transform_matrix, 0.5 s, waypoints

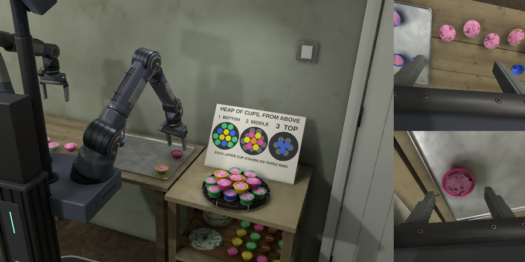R 519 -323 820, 17 -5 -98, 28 96 0, 78. L 410 252 1031, 0 0 -100, 0 100 0, 110. Base. Camera -1058 -902 1644, 87 27 -41, 30 -95 2
right matrix: -0.946 0.277 0.167 0.519 0.273 0.961 -0.046 -0.323 -0.173 0.002 -0.985 0.820; gripper: 0.078
left matrix: -1.000 0.000 -0.002 0.410 0.000 1.000 0.000 0.252 0.002 0.000 -1.000 1.031; gripper: 0.110
base: 0.000 0.000 0.000

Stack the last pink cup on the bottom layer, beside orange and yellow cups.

right matrix: -0.946 0.277 0.166 0.517 0.273 0.961 -0.046 -0.325 -0.173 0.002 -0.985 0.785
left matrix: -1.000 0.000 -0.001 0.411 0.000 1.000 0.000 0.252 0.001 0.000 -1.000 1.031
